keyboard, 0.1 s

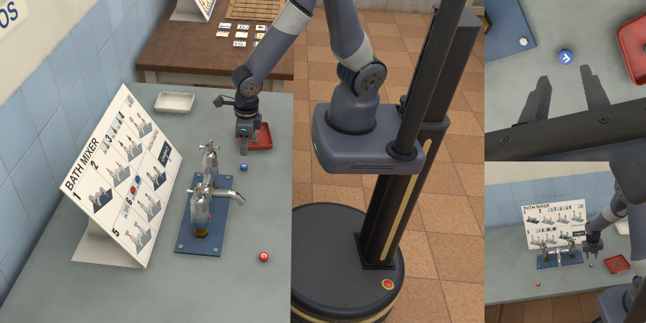R 25 820 996, 0 100 0, 10 0 100, 38. Base. Camera 1732, 1 66 75, 100 -2 0

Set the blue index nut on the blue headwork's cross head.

> f10
